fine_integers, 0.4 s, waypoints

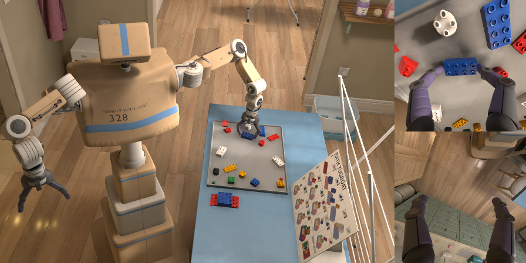R 406 -393 368, 0 0 -100, 0 100 0, 126, tips 0 -74 146, 0 74 147. L 24 622 30, 0 -1 -100, 71 71 0, 61, tips 0 40 146, 0 -38 147. Base. Camera 1354 -312 1431, -68 33 -66, 40 92 5
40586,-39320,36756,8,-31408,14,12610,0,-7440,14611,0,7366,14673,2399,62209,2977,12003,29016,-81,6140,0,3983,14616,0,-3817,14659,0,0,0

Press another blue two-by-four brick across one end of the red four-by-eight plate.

40594,-39316,36751,7,-31409,6,12610,0,-7436,14613,0,7360,14675,2441,62209,3220,12003,29018,-84,4191,0,1312,13968,0,-139,13538,0,0,0
